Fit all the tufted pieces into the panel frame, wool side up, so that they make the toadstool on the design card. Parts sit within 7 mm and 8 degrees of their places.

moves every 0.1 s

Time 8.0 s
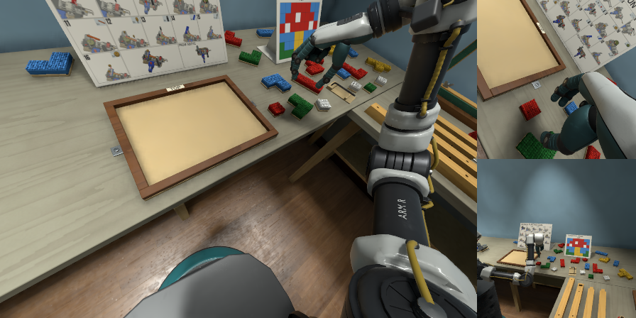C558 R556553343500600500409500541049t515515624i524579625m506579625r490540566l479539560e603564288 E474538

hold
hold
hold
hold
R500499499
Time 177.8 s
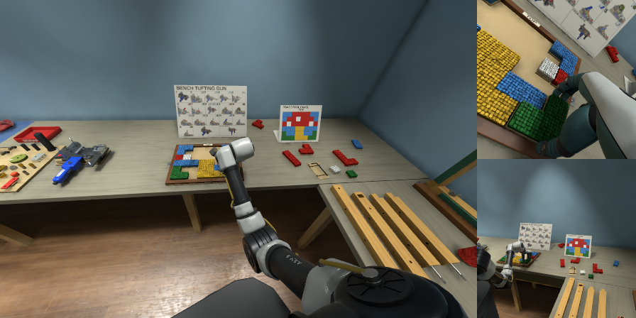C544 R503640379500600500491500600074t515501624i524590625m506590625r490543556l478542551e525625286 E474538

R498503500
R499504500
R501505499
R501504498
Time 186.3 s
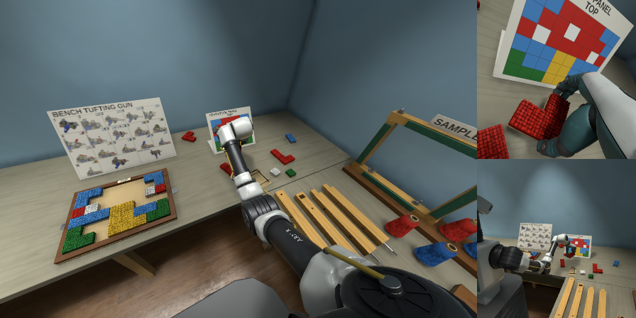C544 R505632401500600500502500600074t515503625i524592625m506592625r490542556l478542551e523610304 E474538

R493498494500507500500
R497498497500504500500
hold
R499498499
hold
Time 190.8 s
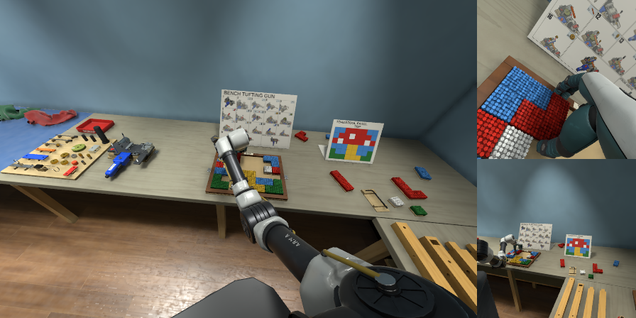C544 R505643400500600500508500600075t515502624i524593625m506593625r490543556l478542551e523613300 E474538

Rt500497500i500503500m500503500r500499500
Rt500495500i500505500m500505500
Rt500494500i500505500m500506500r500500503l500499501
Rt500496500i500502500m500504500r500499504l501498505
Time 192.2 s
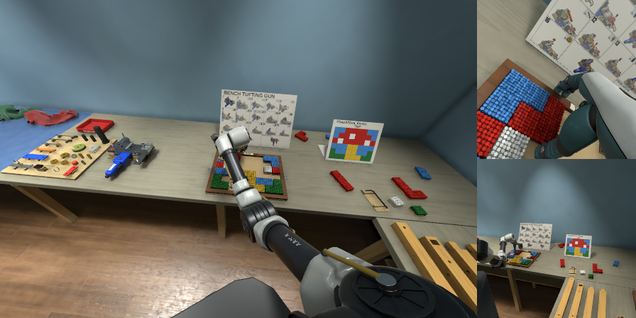C544 R505641400500600500508500600088t515496624i524598625m506599625r490540566l478539559e522613300 E474538

R516466499500495500500t500512500i500488500m500488500
R532472500500491500500t499511500i500488500m500488500
R545484501500488500500t499504500i500495500m500494500
R552495501500486500500t500504500i500495500m500495500
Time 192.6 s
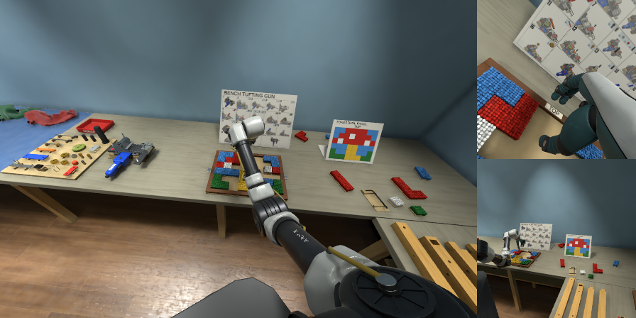C544 R518629401500600500496500600057t515510625i524581625m506583625r490540566l478539559e534612304 E474538

R555500501500484500500t500503500m500496500
R555502501500484500500t500504500
R555503501500484500500t500502500i500498500m500499500
R554503501500484500500t500507499i500496499m500497499r500500499l501500499
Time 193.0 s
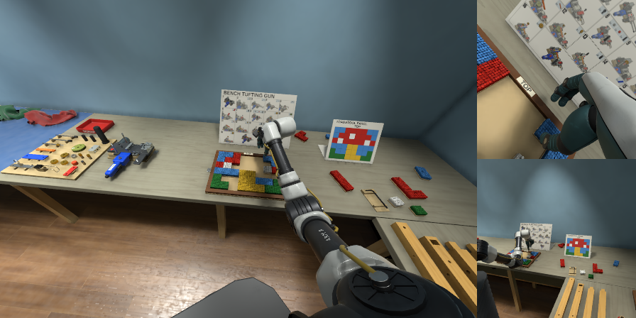C544 R541631402500600500472500596050t515514624i524579625m506580625r490540566l478539559e559610304 E474538

R554503501500485500500t500502500i500499500m500498500r499500500l501500500
R553503501500485500500t500499500i500502500m500500501r500500501
R548503501500486501500t500498500m500501500r500500501
R536501500501490501500m500501500
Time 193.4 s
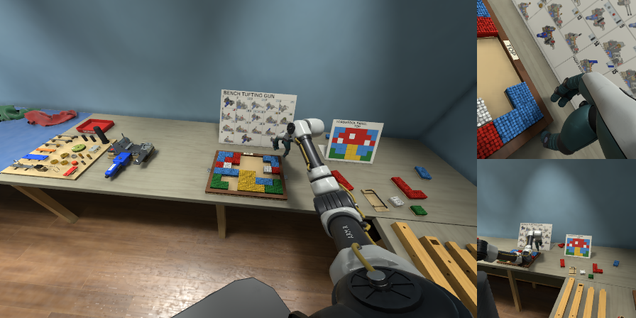C544 R564633403500600500452500587049t515515624i524579625m506579625r490540566l479539559e576601305 E474538

R524500499501493500500
R511499499
R503498499
hold
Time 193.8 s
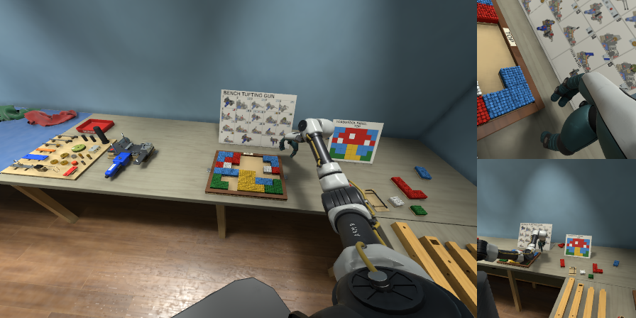C544 R570634403500600501446499584049t515515624i524579625m506579625r490540566l479539559e579598305 E474538

hold
B500498498
B499493492
B499485482
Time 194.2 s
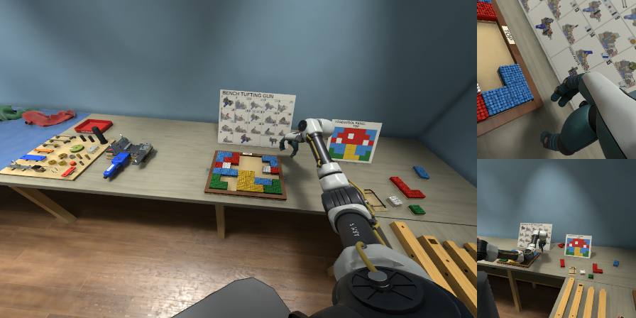C544 R571633403500600501446500584049t515515624i524579625m506579625r490540566l479539559e580598305 E474538

B498477473
B497471465
B496465458
B496460452
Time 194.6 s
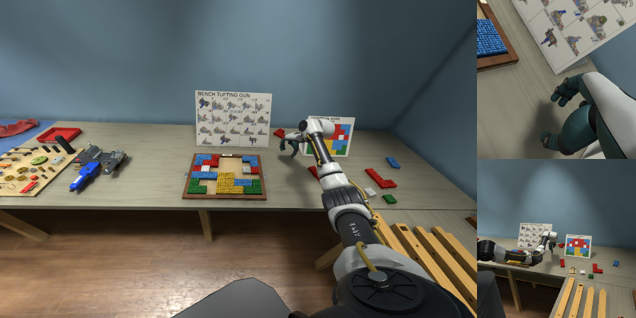C544 R571634403500600501446500584049t515515624i524579625m506579625r490540566l479539559e580598305 E474538

B495457448
B494454444
B494452442
B494454443
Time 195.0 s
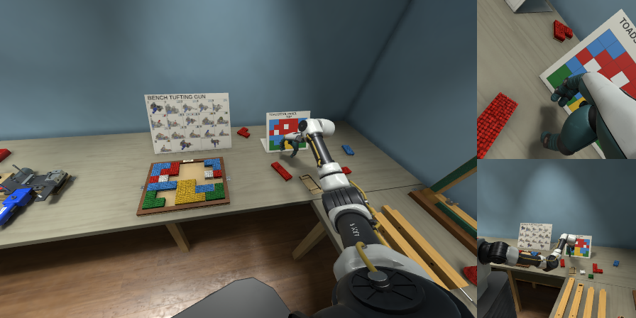C544 R571634403500600501446500584049t515515624i524579625m506579625r490540566l479539559e580598305 E474538

B494455445
B495457448
B496462454
B496467460
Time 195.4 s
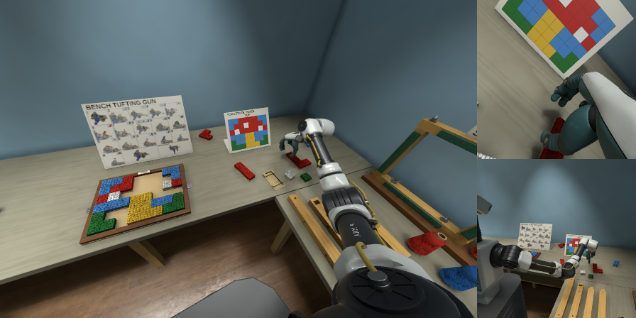C544 R570634403500600501446500584049t515515624i524579625m506579625r490540566l479539559e579598304 E474538

B497473467
B498480475
B499487484
B500494493
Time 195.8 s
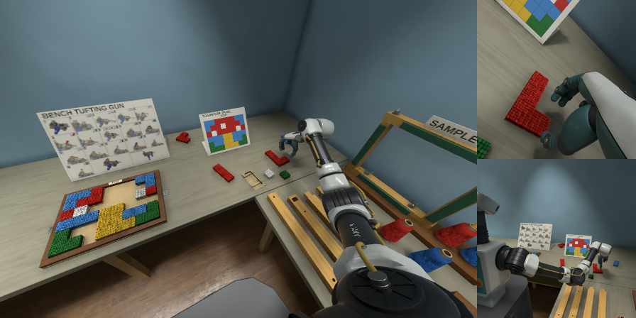C544 R570634403500600501446499584049t515515624i524579625m506579625r490540566l479539559e578599305 E474538

hold
hold
hold
hold
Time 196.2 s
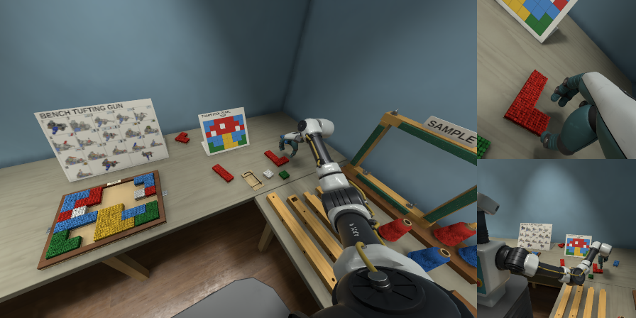C544 R570634403500600501446500584049t515515624i524579625m506579625r490540566l479539559e580598305 E474538

hold
hold
hold
hold
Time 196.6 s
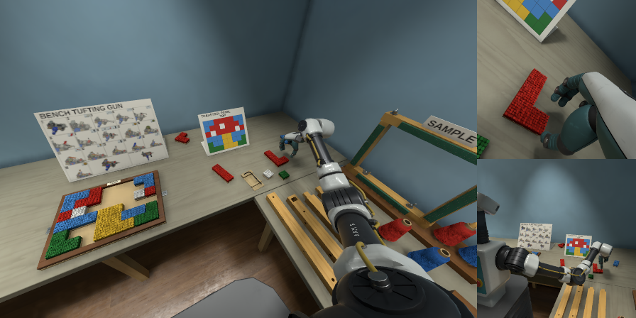C544 R570634403500600501446500584049t515515624i524579625m506579625r490540566l479539559e579598305 E474538

R498504498
R498510498
R497515498
R497516498
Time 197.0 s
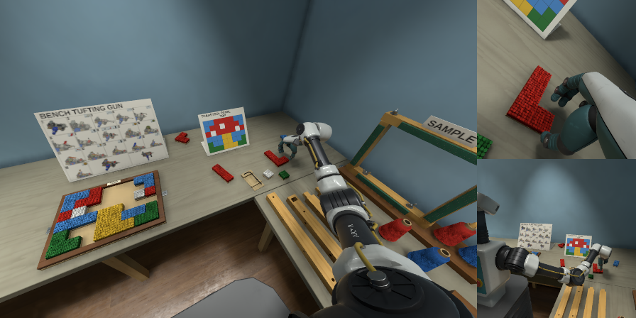C544 R570639403500600501446500584049t515515624i524579625m506579625r490540566l479539559e578600304 E474538

R497515498
R499510498
R499508498
R500508498t500505500i500495500m500495500
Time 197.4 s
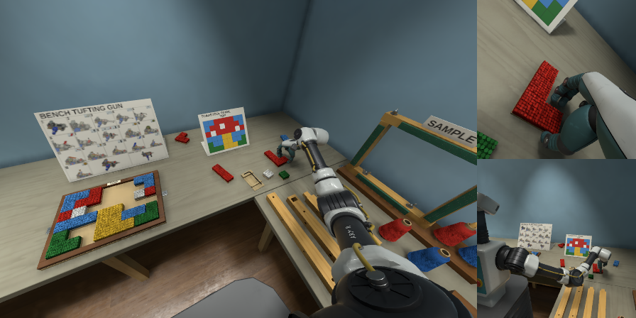C544 R569645403500600500446500584049t515515624i524579625m506579625r490540566l479539559e577602304 E474538

R500506499
R499502499i500495500m500495500
Rt500504500i500496500m500495500
R499499498i500496500m500495500
